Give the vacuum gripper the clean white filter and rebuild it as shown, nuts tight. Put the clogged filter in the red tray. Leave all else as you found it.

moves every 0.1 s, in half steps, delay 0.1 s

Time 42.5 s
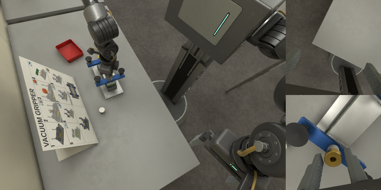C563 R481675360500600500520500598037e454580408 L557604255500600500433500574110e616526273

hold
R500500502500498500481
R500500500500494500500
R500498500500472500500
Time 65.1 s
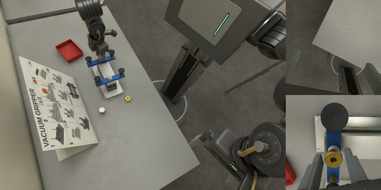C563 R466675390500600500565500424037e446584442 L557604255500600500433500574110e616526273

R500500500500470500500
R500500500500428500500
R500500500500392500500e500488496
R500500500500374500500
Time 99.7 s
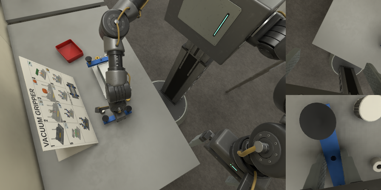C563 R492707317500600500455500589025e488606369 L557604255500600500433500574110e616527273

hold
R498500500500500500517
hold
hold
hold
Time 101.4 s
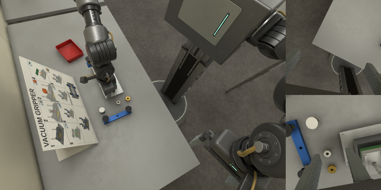C563 R476677344500600500455500589042e458581399 L557604255500600500433500574110e616527273

R460468616e454468609
R466476622e458472616
R472480624e466478618
R480492623e474492616
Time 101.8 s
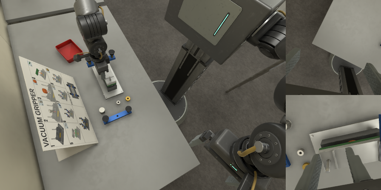C563 R469671364500600500455500589042e451576415 L557604255500600500433500574110e616526273

R484502617
R491520593
R496536568
R498546536
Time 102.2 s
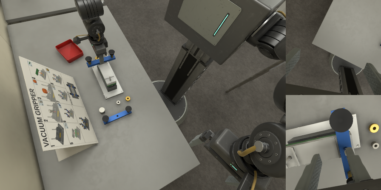C563 R466671385500600500455500589042e447576437 L557604255500600500433500574110e616527273

R499546514
R500540500
R500532500
R500518500
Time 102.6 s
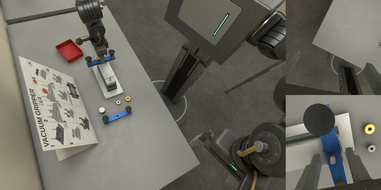C563 R466680390500600500455500589042e446582440 L557604255500600500433500574110e616527273

R500508500
hold
hold
hold
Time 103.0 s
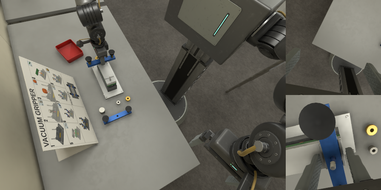C563 R466683390500600500455500589042e447584439 L557604255500600500433500574110e616527273

R500500500500500500473
hold
hold
hold
hold
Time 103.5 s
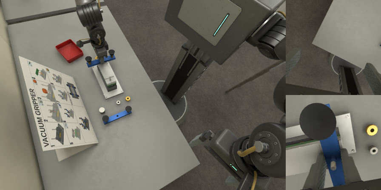C563 R466683390500600500455500589025e447584439 L557604255500600500433500574110e616527273

hold
R500488500
R500470500
R500450500
R502438500e501454510
R500440508e501456518
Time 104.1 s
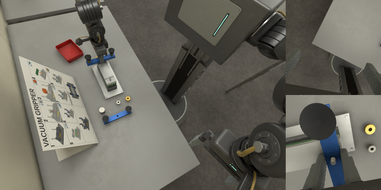C563 R466678390500600500455500589025e446581440 L557604255500600500433500574110e616527273

R495450522e502464532
R490476547e501488554
R486506573e502506576
R481534591e505526592
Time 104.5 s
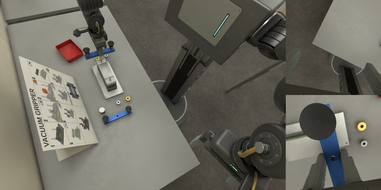C563 R465669394500600500455500589025e447574446 L557604255500600500433500574110e616527273

R479552599e509534600
R479562599e515542595
R481568595e519540591 Le500494502
R481574591e522540583
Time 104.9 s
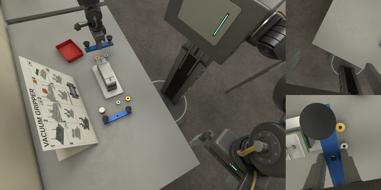C563 R461679414500600500455500589025e449583468 L557604255500600500433500574110e616527274

R483578587e524538577
R484584581e526548569
R486580571e525548553
R489576557e518538537
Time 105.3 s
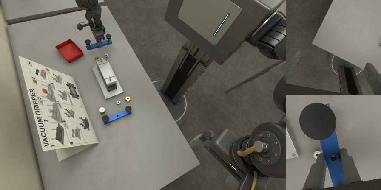C563 R457695430500600500455500589025e454591481 L557604255500600500433500574110e616526274

R492562536
R497546520
R498532506
R500518500
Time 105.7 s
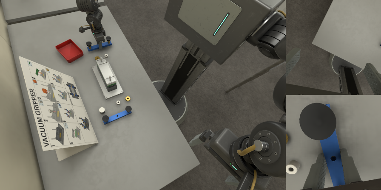C563 R456706437500600500455500589025e455595483 L557604255500600500433500574110e616526274

hold
hold
R502500502500500500540
R500500500500500500540
R500500500500500500540
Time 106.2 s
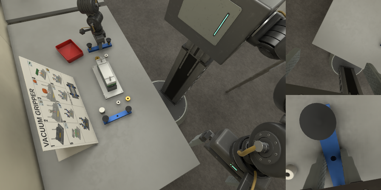C563 R456708437500600500455500589025e455596482 L557604255500600500433500574110e616526274

R500500500500500500540
hold
hold
R500496500
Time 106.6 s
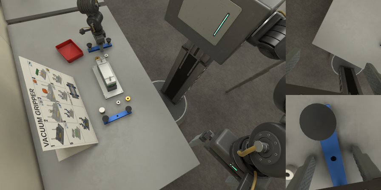C563 R456708437500600500455500589068e455596482 L557604255500600500433500574110e616526274

R502480498
R504458492500496500500
R509436472500480500500
R513424449500462500500
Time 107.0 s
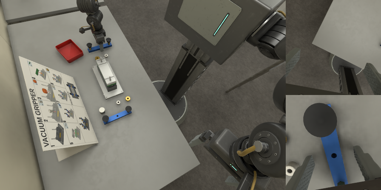C563 R456705436500600500455500589068e455595483 L557604255500600500433500574110e616526274

R518420429500448500500
R522422419500442500500e473460435
R525426411500436500500e470458421
R525430409502434500500
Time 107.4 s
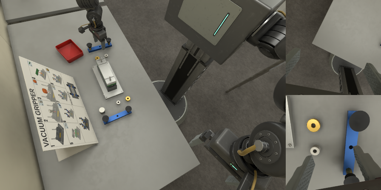C563 R460688423500600500427500568068e451586472 L557604255500600500433500574110e616526274

R527434406502432498500
R527436404502430498500
R529444402500428500500
R529452398500426500500
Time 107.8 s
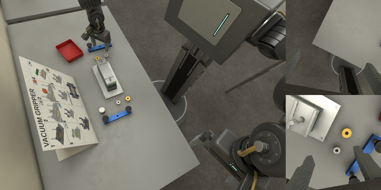C563 R465675405500600500404500528068e447579454 L557604255500600500433500574110e616526274

R530466394500424500500
R530480394500424500500e506480384
R527506406500434500500e509498397
R520532425500446500500e510514415
